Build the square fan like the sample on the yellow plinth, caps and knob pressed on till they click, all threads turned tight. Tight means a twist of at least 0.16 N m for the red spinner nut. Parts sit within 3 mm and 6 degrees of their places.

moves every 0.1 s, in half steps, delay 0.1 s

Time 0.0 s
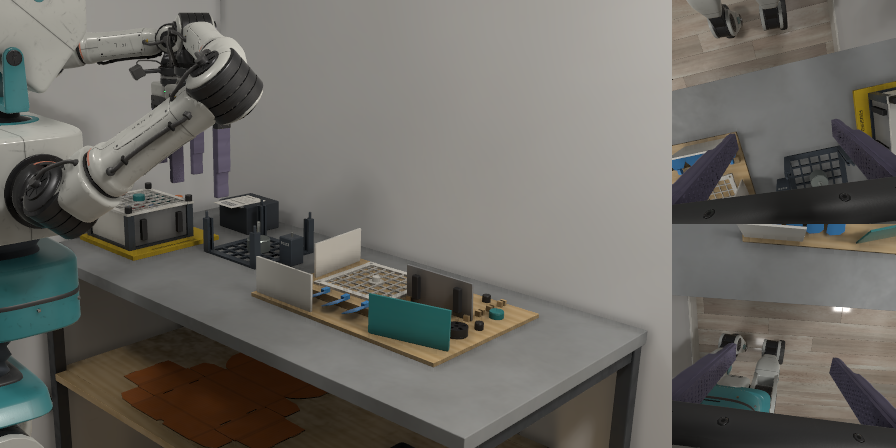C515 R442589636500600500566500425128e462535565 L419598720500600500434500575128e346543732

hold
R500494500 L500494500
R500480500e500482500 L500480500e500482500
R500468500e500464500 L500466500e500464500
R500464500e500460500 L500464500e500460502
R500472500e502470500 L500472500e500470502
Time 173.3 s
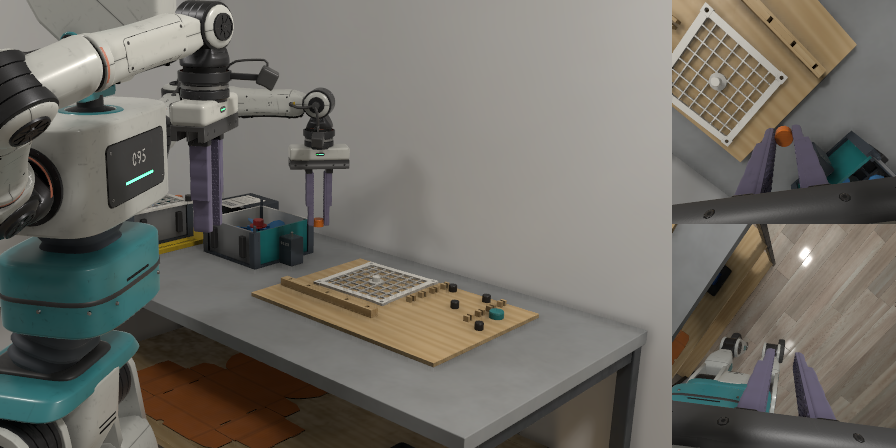C515 R458581548500600500477500403026e414530489 L490632740501600499402500480023e412566743

L439504588500466502500
L458508565502476500500
L474510540502486500500
L489508516502494500500
hold
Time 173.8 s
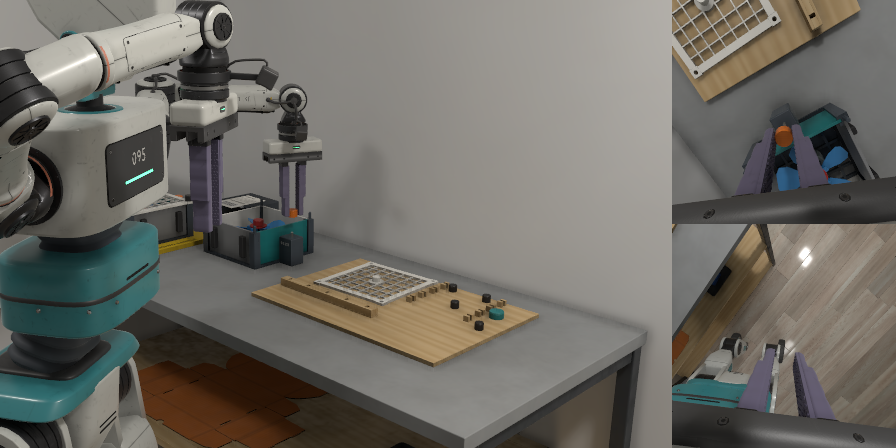C515 R458581548500600500477500403026e414529489 L477634758500600499410500457023e404565742

L500500500
hold
L500502498
L503516494
L503530492
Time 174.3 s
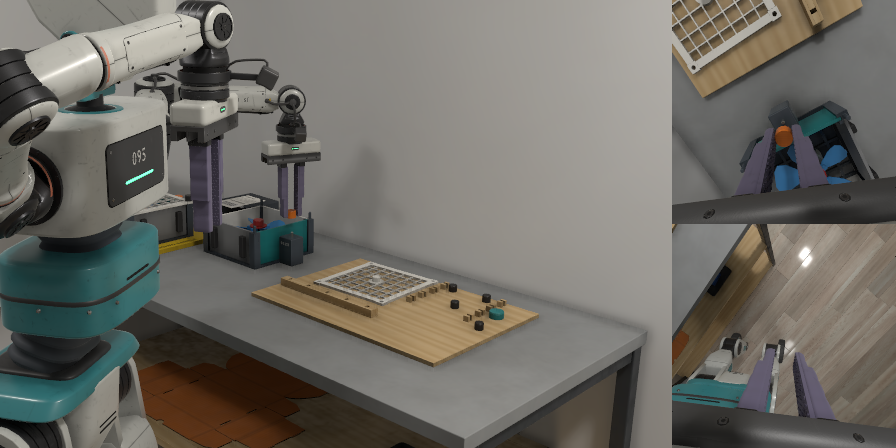C515 R458581548500600500477500403026e414529489 L477635757500600500410500457023e404565742

L503536494
L503534496
L502526498
L500520500
L500516500
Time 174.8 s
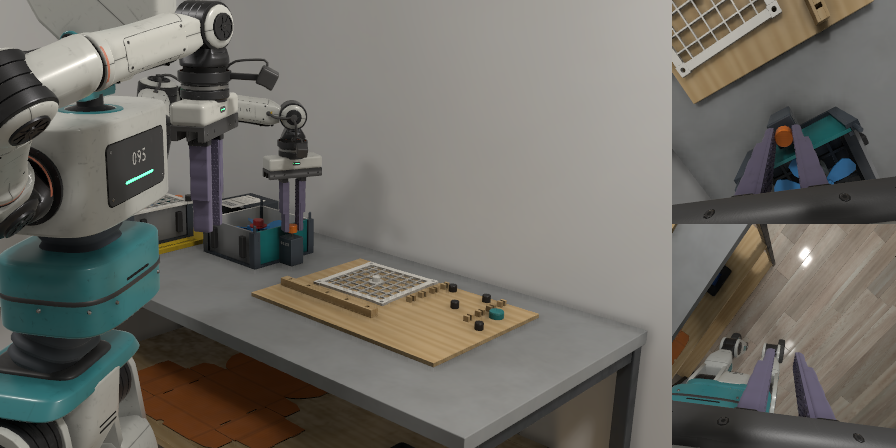C515 R458581548500600500477500403026e414529489 L478644757500600500410500457023e405565742

L500512500498498500500
L500508500
L500502500500500500500
hold
hold
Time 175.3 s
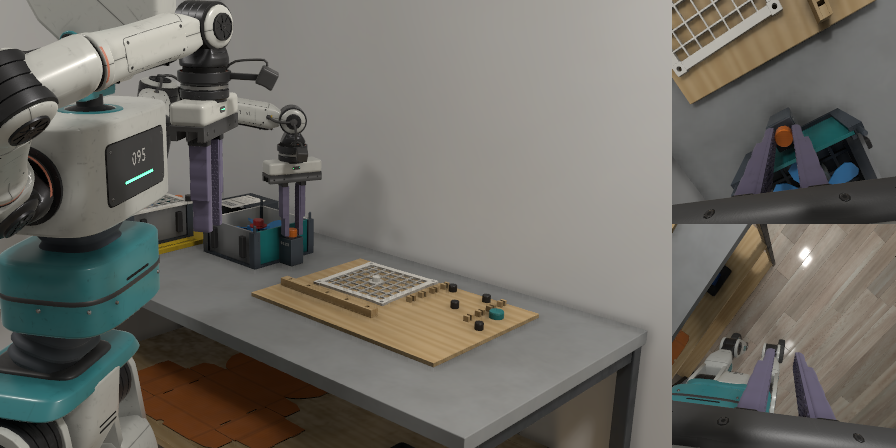C515 R458581548500600500477500403026e414529489 L478645757500600499410500457023e405565742

L500508500
L500514500
L500522500
L500526500
L500526500
hold
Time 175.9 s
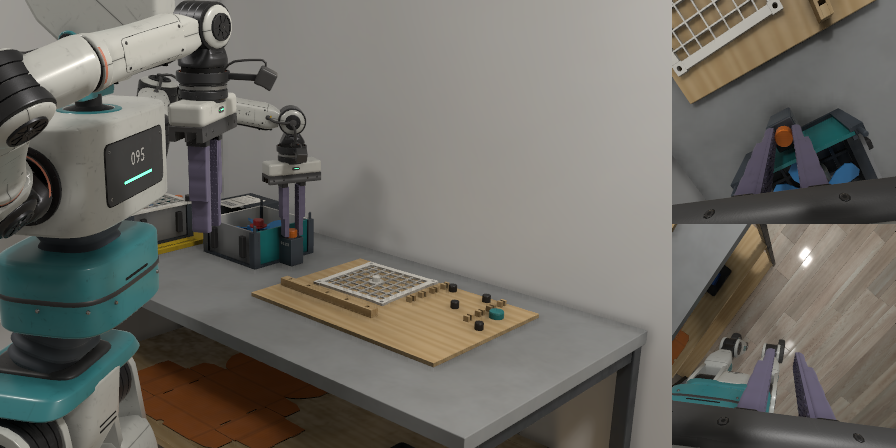C515 R457581548500600500477500403026e414529489 L478646757501600500410501456023e405565742

hold
hold
L500510500
L500500500e498504500
L500496500e498504500
Le500502500
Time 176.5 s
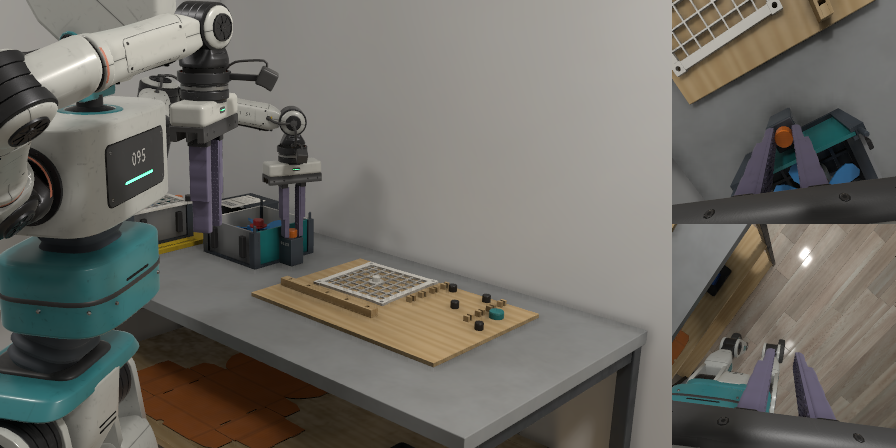C515 R458581548500600500477500403026e414530490 L478646757500600500410500457023e405565742

hold
hold
L500496500500500500510
hold
hold
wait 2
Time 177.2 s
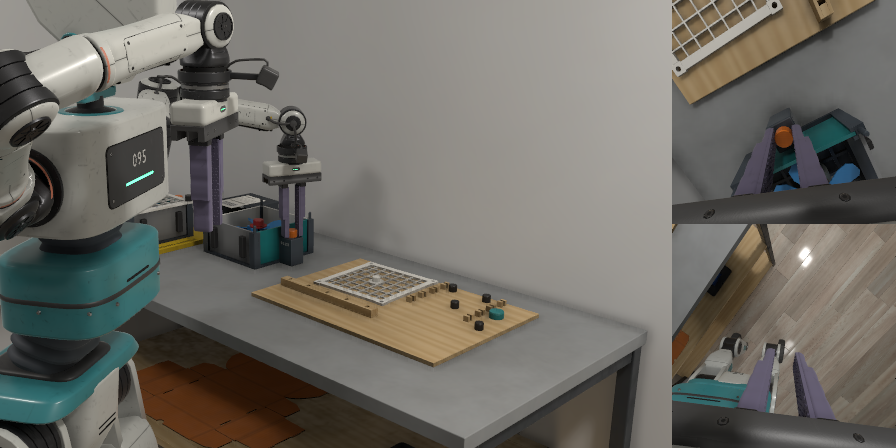C515 R458581548500600500477500403026e414530490 L478645757501600500410500457033e405565742

hold
L500496500
L500482500
L500464500
L500446498
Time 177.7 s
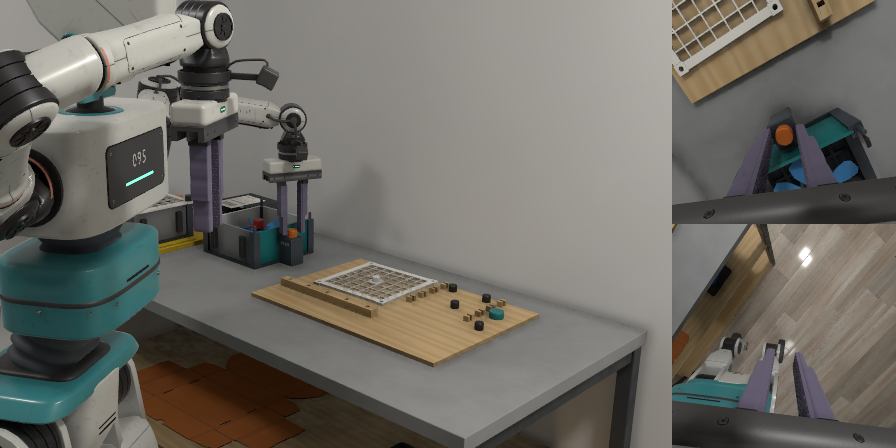C515 R458581548500600500477500403026e414530490 L478642757500600500410500457033e405565742

L512448488500504500500
L534464470500510502500
L560486450500514502500
L581506436500518500500
L591518425500522500500
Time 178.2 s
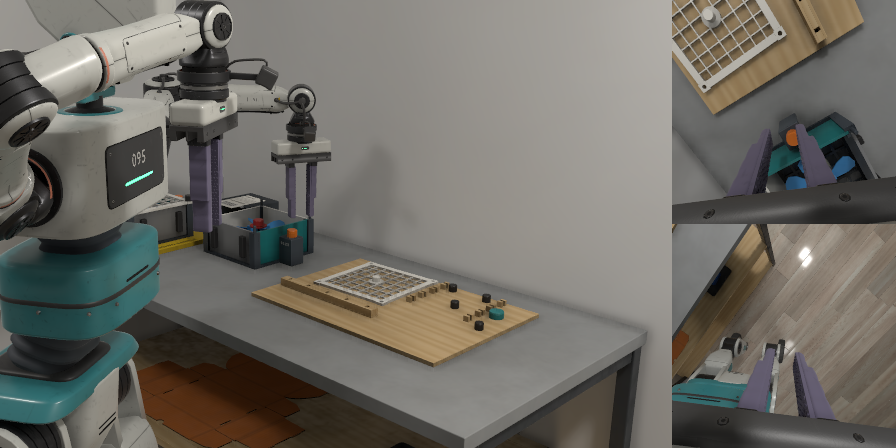C515 R458581548500600500477500403026e414530490 L488633749500600500407500464033e415566743

L591526423500524500500
L591532423500522500500
L591536425500522498500
L587538426500520498500
L582540432500520498500e585524469
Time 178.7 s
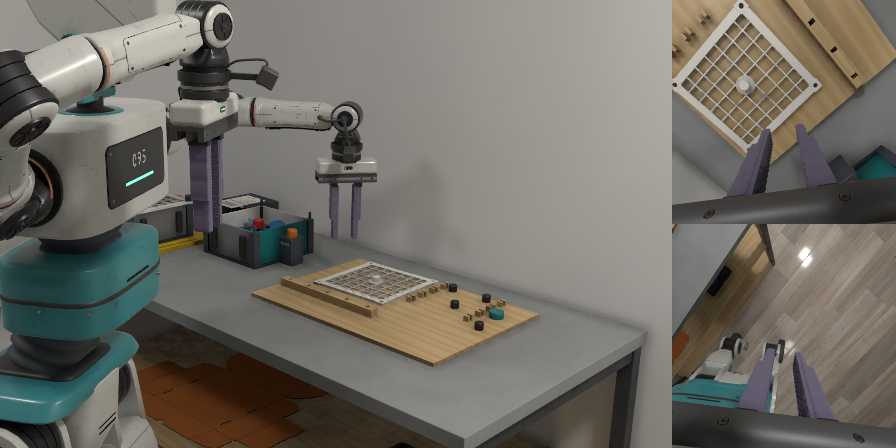C515 R458581548500600500477500403026e414530490 L513641728500600500401499485033e441574738

L567538445500516498500e569514470
L543532465500510498500
L521522484500506498500
hold
hold
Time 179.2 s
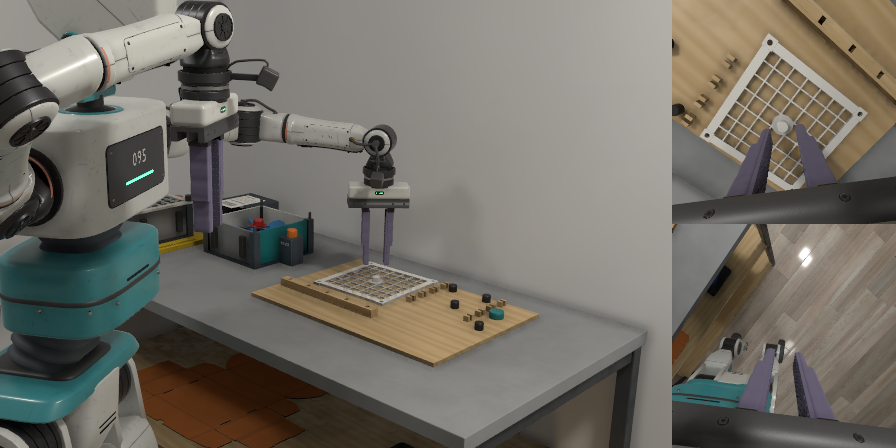C515 R458581548500600500477500403026e414530489 L526650717500600500400500496033e452577733

hold
hold
L500520500
L500540500500498500500
L500544500
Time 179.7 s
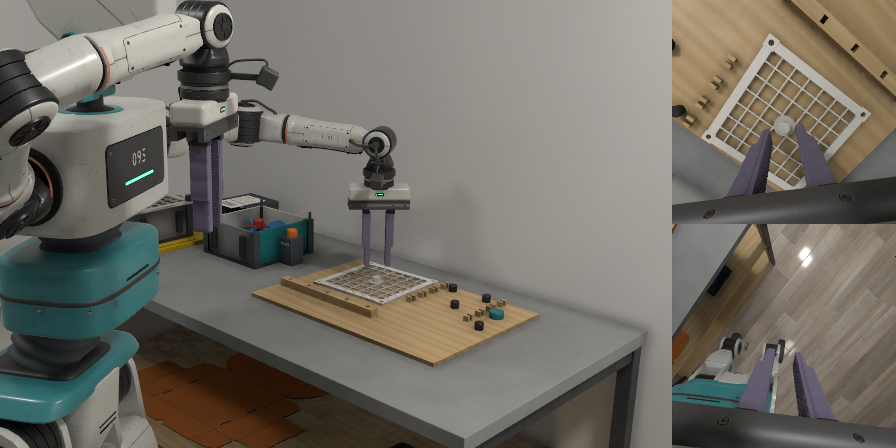C515 R458581548500600500477500403026e414530489 L526652717500600500400500496033e452578733

L500534500
L498520500
hold
hold
L500500500500500500467
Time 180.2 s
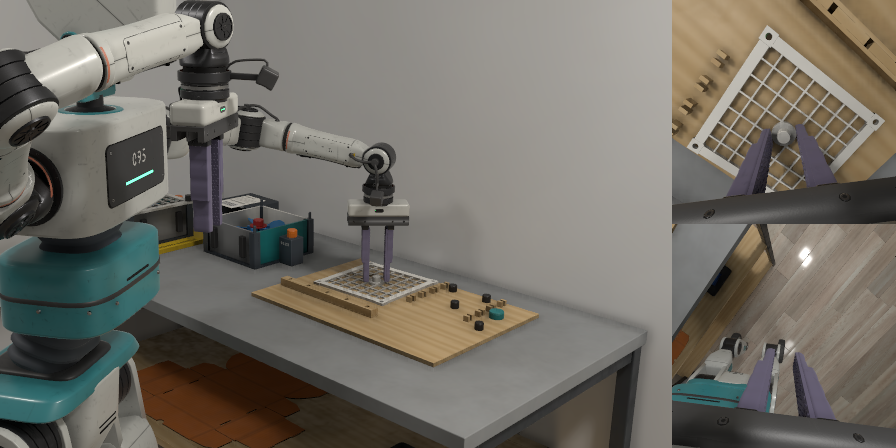C515 R458581548500600500477500403026e414530489 L525659717500600500400500495033e453579732

hold
hold
hold
hold
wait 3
L500486500
